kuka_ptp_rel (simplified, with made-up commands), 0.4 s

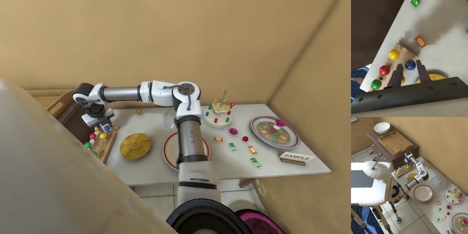R joints -29 104 -91 95 -84 79 42, 368 563 876, 3 20 -98, 99 -13 1, 36. Torso joints 536. Base. Head 34 44. Camera 238 46 1332, 60 40 -69, 56 -83 0

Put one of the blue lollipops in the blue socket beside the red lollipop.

PTP_REL {A1 -0.16, A2 -0.43, A3 -0.36, A4 -0.10, A5 -0.38, A6 -0.48, A7 0.07}
GRIP(20.5)
